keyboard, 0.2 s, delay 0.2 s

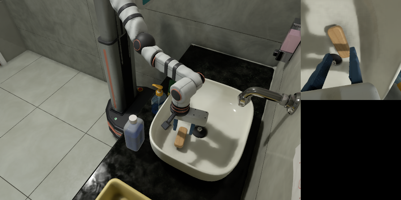R 103 698 485, 0 100 0, -94 0 33, 52. Camera 1534, 0 74 67, 100 0 0

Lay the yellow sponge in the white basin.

> r18
